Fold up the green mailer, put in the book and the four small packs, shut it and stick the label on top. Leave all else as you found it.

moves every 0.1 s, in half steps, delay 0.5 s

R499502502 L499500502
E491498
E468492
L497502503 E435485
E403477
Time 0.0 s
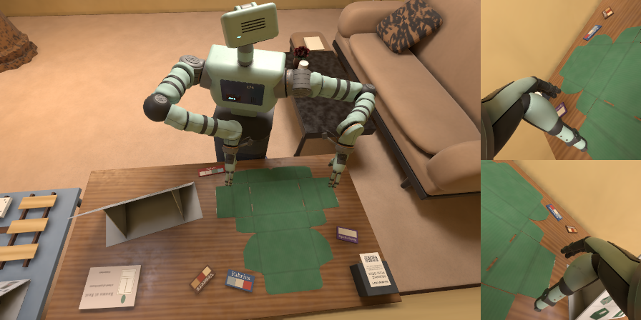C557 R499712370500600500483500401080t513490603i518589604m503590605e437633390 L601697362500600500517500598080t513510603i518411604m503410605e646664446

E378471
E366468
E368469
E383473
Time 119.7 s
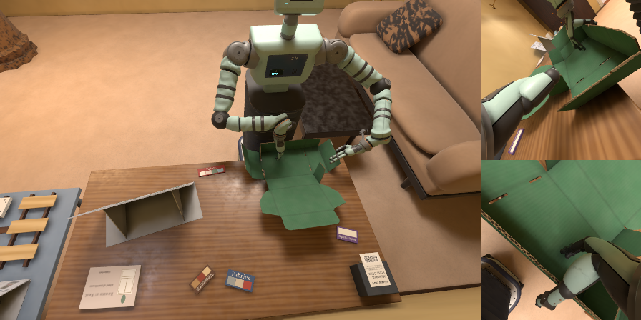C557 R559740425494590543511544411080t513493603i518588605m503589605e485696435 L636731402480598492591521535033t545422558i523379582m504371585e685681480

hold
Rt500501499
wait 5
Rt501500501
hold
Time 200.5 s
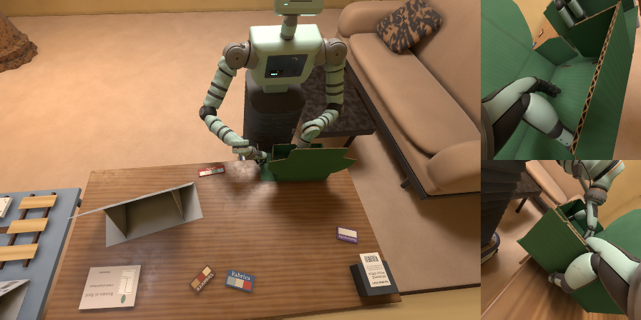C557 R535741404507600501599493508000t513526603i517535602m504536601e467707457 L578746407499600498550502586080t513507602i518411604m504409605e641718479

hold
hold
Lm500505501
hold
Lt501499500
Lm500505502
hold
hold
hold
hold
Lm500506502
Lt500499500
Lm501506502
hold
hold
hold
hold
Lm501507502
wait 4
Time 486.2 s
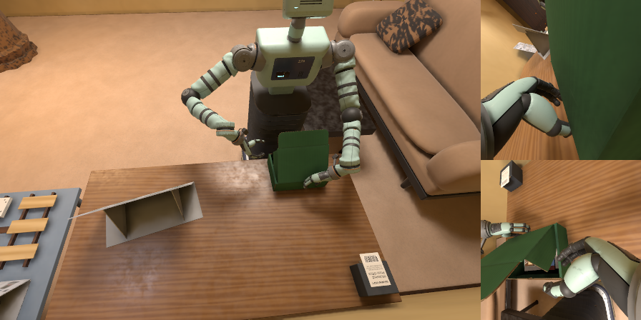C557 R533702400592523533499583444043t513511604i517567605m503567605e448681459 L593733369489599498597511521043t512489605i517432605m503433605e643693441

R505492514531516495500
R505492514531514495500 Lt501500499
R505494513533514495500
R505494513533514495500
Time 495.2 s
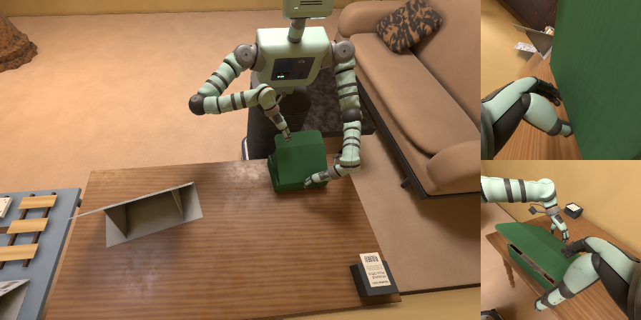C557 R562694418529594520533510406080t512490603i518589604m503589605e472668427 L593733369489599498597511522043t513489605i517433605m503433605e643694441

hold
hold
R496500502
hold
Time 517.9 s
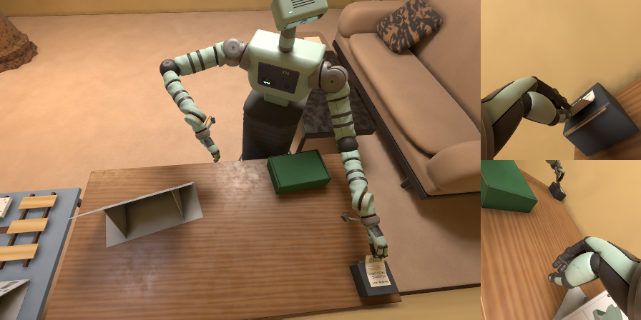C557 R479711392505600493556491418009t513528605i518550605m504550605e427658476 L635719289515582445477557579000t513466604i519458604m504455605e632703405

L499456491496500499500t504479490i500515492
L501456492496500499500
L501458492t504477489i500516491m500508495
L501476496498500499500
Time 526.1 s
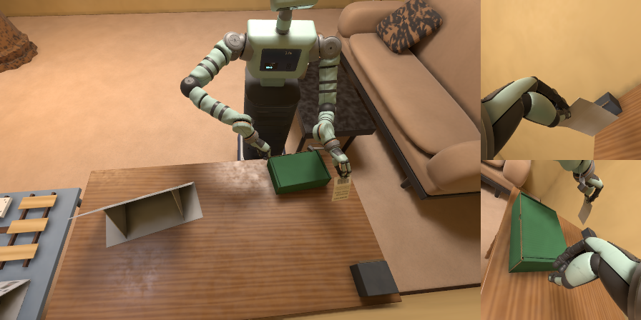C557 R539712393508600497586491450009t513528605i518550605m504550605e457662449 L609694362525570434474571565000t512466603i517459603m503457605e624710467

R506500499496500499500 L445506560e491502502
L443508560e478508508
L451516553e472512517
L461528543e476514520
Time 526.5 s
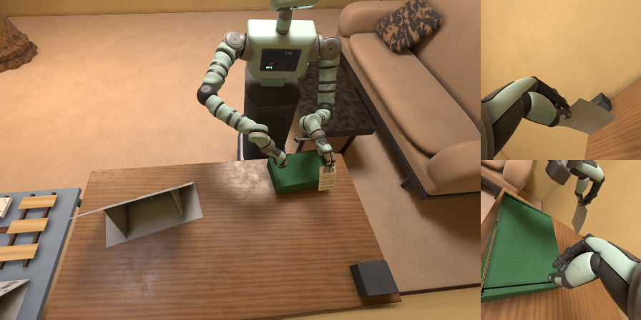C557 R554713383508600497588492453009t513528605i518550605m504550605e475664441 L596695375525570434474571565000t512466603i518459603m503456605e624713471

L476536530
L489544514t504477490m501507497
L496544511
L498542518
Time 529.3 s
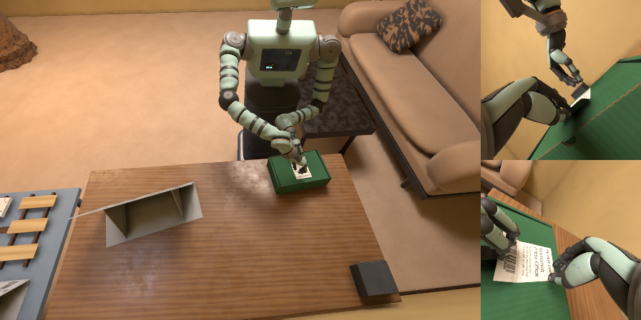C557 R580721381508600497588492453009t513528605i518550605m504550605e499669438 L579724402525570434474571565000t513466604i518460603m502456605e621723491

hold
hold
R497508514
R495506524
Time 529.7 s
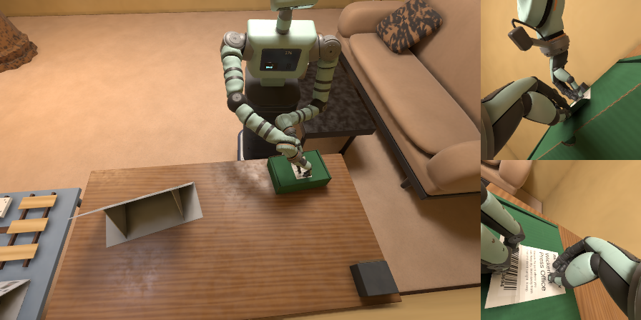C557 R582726381508600496588491453008t513529605i518550605m504550605e504672440 L579724402526570434474571565000t513466604i518460603m502456605e622723490

R495506526
R497508526e480492498
R496508518t502496501
Rt503495501
Rt503494501 Lt502476489i498517490m502508496
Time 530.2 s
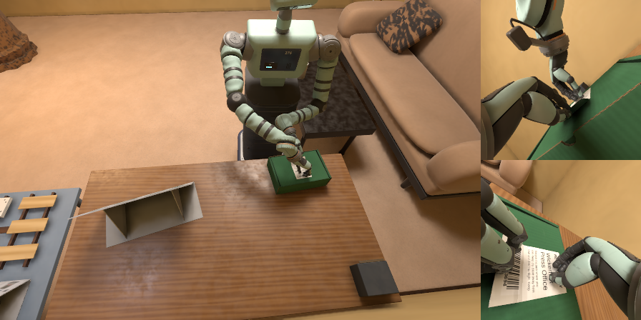C557 R582726382508600496588491453006t511531604i518550605m504550605e502672439 L579724402525570434474571565000t513466604i518460603m502456605e621723491

Rt503493502
Rt503492502 Lt502482492i498513493m501506497
Lt500494498i500505498m500502499
Rt503492502 Lt500501500i500499500m499499500
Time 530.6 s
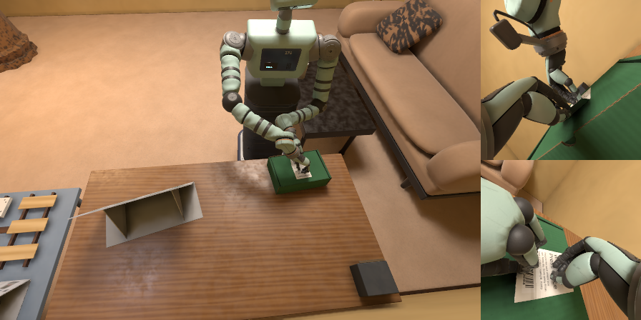C557 R581726386508600495588491453005t511532603i518550605m504550605e499671439 L579724402526570434474571565000t513466604i518460603m502456605e622723491

Rt502492502 Lt500501500i500498500m499498500
Rt502492502 Lt500501500i500498500m499497500
Rt502491502 Lt500502500i500497500m499497500
Lt500506499i500493500m500493500
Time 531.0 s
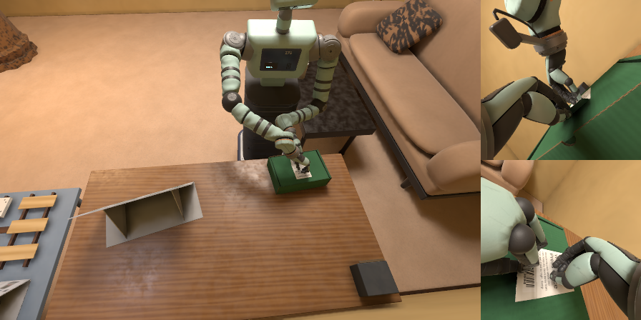C557 R581726386508600496588491453006t513531604i518550605m504550605e499671439 L579724402526570434474571565000t513467604i518459603m503457605e621723491

Lt499511499i500488501m500490500
Lt499512499m501491500
Lt499510500i500493502
Rt500494502 Lt499509500
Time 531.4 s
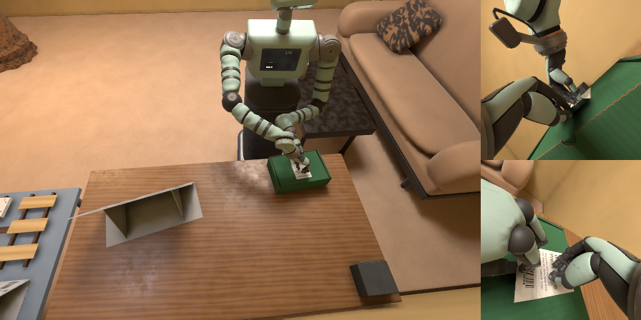C557 R581726386508600496588491453007t513530604i518550605m504550605e499671439 L579724402525571434474571565001t513469605i518457603m502454605e621723491

Li500498501
Rt499495501 L497502505t499508501m501500501
Rt498495501 L495502515
Rt498496501 L493500525t498508502
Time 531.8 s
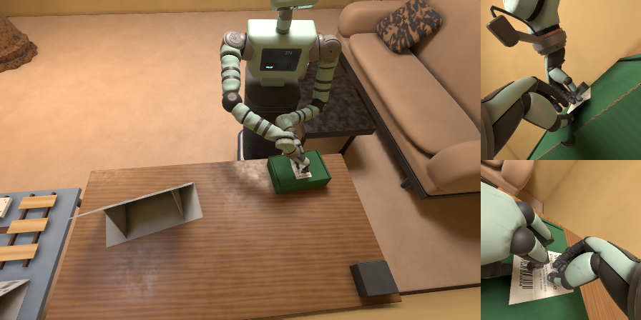C557 R581726386508600496588491453011t515527605i518550605m504550605e499671439 L579725401526570434474571565019t513476603i518446605m503444605e622723490

L495502527e500504508
Rt498496501 L495502525
Rt498496500 L495504526t499505501
L492498529t499504501
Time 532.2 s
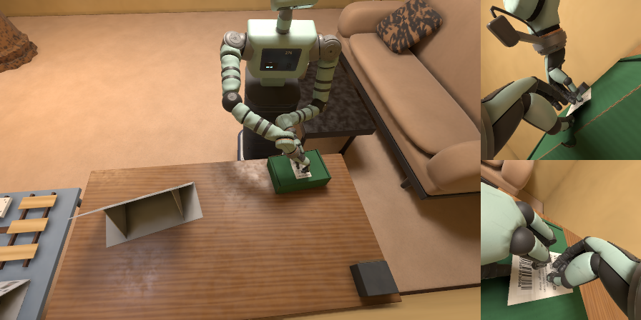C557 R581726386508600496588491453011t514527605i518550605m504550605e499671439 L579724403525570434474571565022t513478603i518444606m503443605e621723491

Rt498497500 L489470543
L488446551t500498500
Rt497498500 L493462535t501495500
L498488512
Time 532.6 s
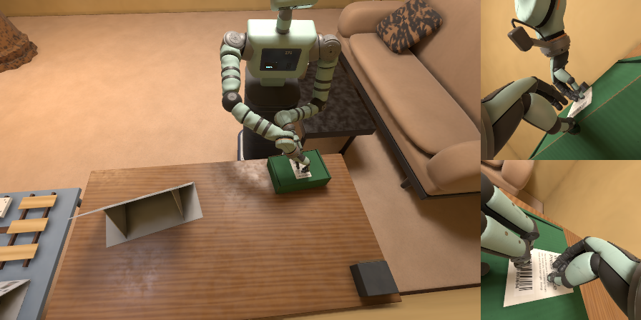C557 R581726386508600496588491453010t514527605i518550605m504550605e499671439 L578724408525570434474571565024t512481604i518444606m504443606e622724495

hold
Lt501498500
Rt497498501
Rt497499501
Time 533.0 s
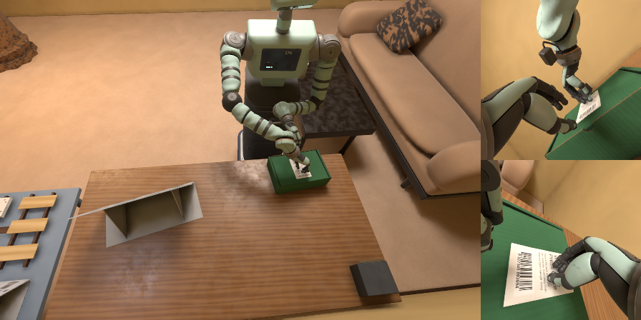C557 R581726386508600496588491453010t513528604i518550605m504550605e499671439 L576715417525571434474571566024t512481605i518444606m504443606e619726499

hold
L498504500
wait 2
Rt496499500
hold
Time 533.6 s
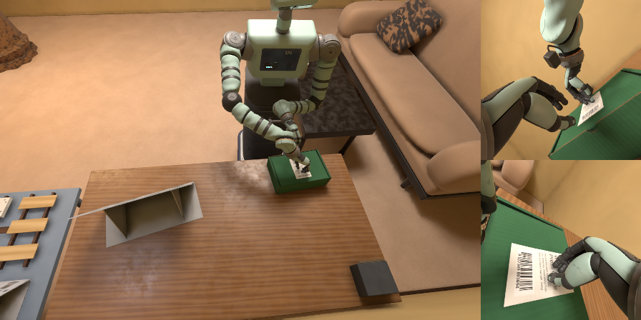C557 R581726386508600496588491453010t513528605i518550605m504550605e499671439 L576715417525571434474571565022t513478605i518444606m504443606e619726499

R496508507 L519496508e516500499
R493506523 L551486520e544500513
R493502537t497498500 L574482529e560498526
R491502545t500496500 L579480534e565494531
R491504543t501497500 L579478534e565490533
R493508535t502498500 L579478532e565486533
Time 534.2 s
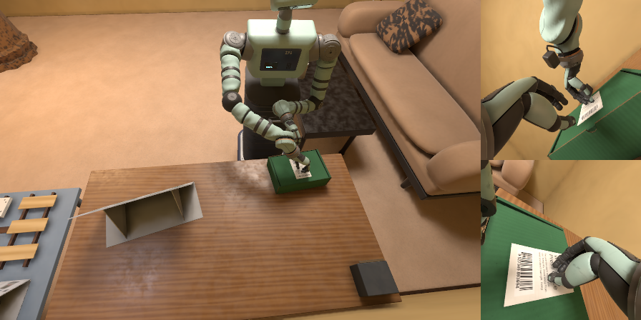C557 R581726387508600496588491453009t513528605i518550605m504550605e498671439 L576715417525571434474571565022t513478605i518444606m504443606e621726500

R495508524t503498501 L579480532e566482536
R498508512t504498501 L579482532e566478540
L560486524e549480530
Rt505496502 L528494512
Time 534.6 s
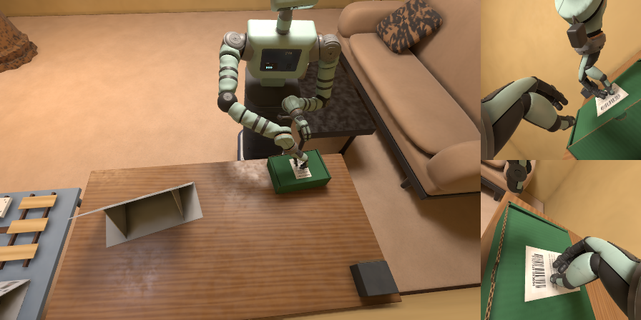C557 R580726394508600495588491453009t509529604i518550605m504550605e491670439 L592711423525571434474571566022t513478605i518444606m504443606e636724507

hold
Rt505496501
Rt505496501
R498496502t505489501i500505500m500505500 Lt500504500i500495500m500496500
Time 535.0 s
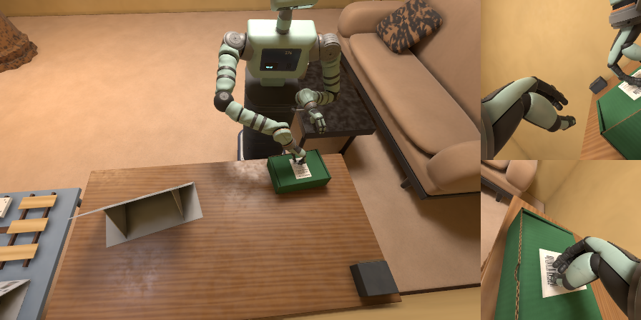C557 R579726398508600495588491453007t510530604i518550605m504550605e489671439 L610706431525571434474571566022t513478605i518444606m504443606e650720516

R498476502t504482501i500511500m500511500 Lt500510500i500490500m500490500
R487460502t500482500i500516500m500516500 Lt500515500i500485500m500485500
R475456503t497484499i500518500m500518500 Lt500517500i500483500m500483500
R461460502t497486499i500518500m500518500 Lt500518499i499482499m500482499
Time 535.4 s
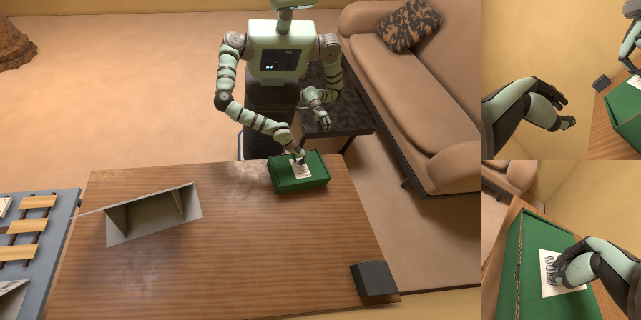C557 R579726398508600496588491453007t512530604i518550605m504550605e489671439 L611706431525571434474571566022t513478605i518444606m504443606e651719516

R449464502t498485500i500518500m500518500 Lt500518498i499486499m500482499
R442464503t499483499i500515500m500518500 Lt500514498i500490499m500487499
R438466504i500511499m500513500 Li500493499
R438468504i500507499 Lm500497500
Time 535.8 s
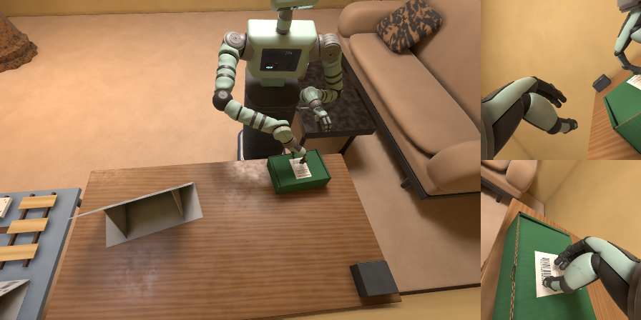C557 R577720398508600496588491453037t516513605i518563606m504563605e485666439 L611706431525571434474571566044t513489605i518432606m504432606e651720516

R438468504
R436466502 Li500499500
R436468502
R438468504
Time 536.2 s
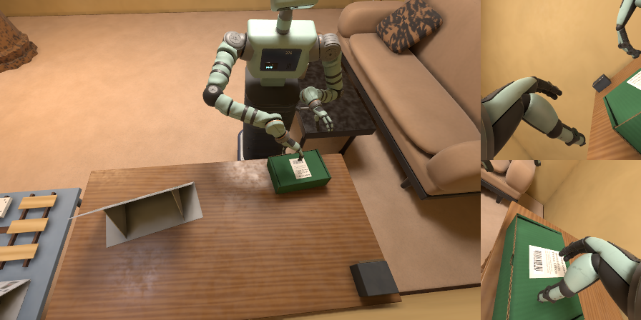C557 R566711398508600495588491453079t513493604i518585605m503585606e473661441 L611706431525571434474571566080t513509604i518414605m504412605e651719516

R438468504
R453476503
R479490502
hold
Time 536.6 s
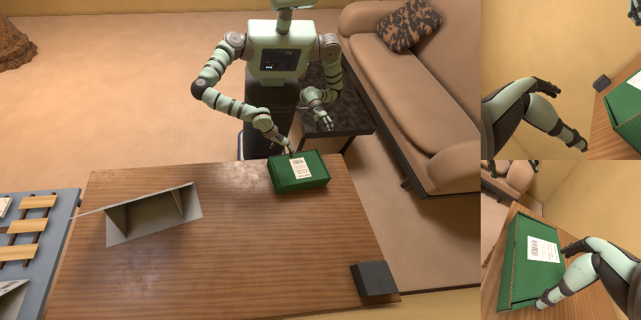C557 R550703398508600495588491453080t513490603i518588605m503589605e462656445 L611706431525571434474571566080t513511603i518410604m503410605e651719516

hold
hold
hold
hold
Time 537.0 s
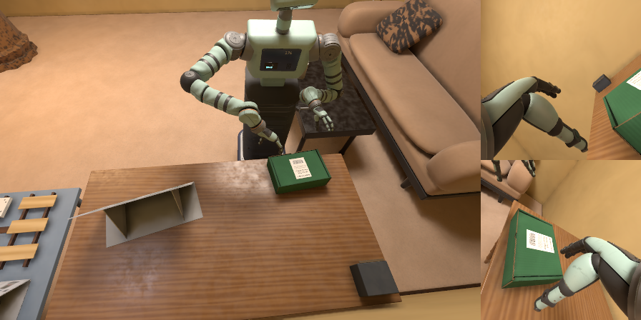C557 R540698399508600495588491453080t513490603i518588605m503589605e454652449 L611706431525571434474571565080t513511603i518411604m503410605e651719516

hold
L501502504
hold
hold
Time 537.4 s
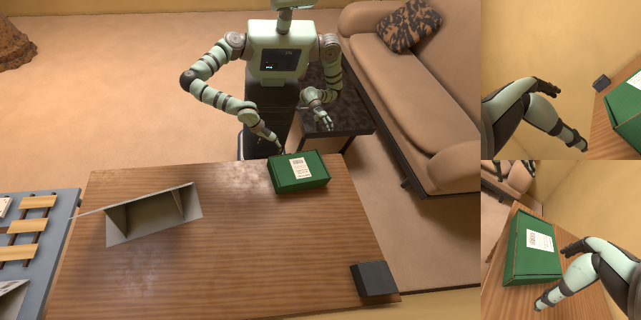C557 R540697399508600496588491453080t513490603i518588605m503589605e454652449 L611706431525571434474571566080t513511603i518411604m503410605e651720516

hold
hold
hold
hold
hold
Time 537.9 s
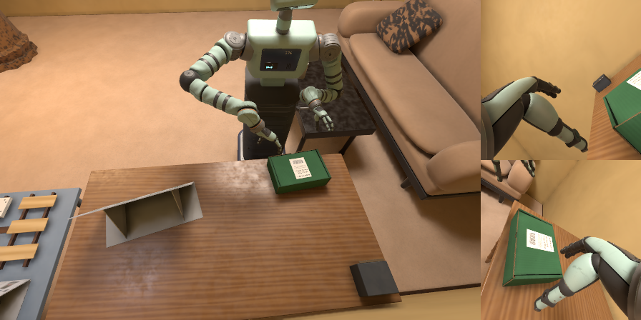C557 R540697399508600496588491453080t513490603i518588605m503589605e454652449 L611706431525571434474571566080t513511603i518411604m503410605e651719517

hold
hold
hold
hold
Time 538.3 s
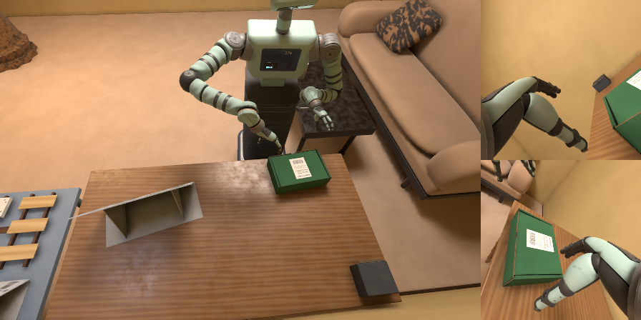C557 R540697398508600496588491453080t513490603i518588605m503589605e454652449 L611706431525571434474571566080t513511603i518411604m503410605e651719517

hold
hold
hold
hold
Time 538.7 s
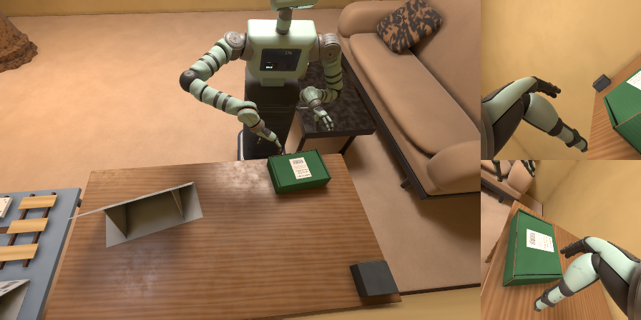C557 R540697398508600496588491453080t513490603i518588605m503589605e454652449 L611706431525571434474571566080t513511603i518411604m503410605e651719517

done
